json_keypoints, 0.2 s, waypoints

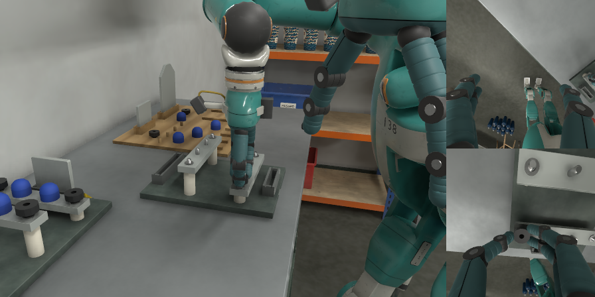R 469 -59 915, 0 -1 -100, -52 -86 1, 19, tips 0 -19 145, 12 18 146, -12 18 146. L 508 232 1076, 0 0 -100, 0 -100 0, 126, tips 0 75 145, 12 -74 147, -12 -74 147. Base. Camera 736 435 1180, -40 -84 -36, -91 42 2
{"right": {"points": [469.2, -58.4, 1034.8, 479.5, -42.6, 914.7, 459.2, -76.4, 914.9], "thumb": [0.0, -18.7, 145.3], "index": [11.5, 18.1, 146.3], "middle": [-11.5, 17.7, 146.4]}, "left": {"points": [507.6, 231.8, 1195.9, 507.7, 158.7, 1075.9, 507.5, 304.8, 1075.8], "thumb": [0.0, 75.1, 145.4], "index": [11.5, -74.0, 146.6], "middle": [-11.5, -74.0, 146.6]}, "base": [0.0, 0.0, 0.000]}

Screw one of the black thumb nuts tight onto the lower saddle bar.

{"right": {"points": [469.2, -58.4, 1035.1, 476.3, -50.2, 915.0, 462.0, -68.7, 915.2], "thumb": [0.0, 2.8, 135.5], "index": [11.5, 3.2, 140.4], "middle": [-11.5, 1.9, 140.7]}, "left": {"points": [507.5, 232.1, 1195.5, 507.7, 158.9, 1075.5, 507.4, 305.0, 1075.4]}, "base": [0.1, 0.0, 0.000]}
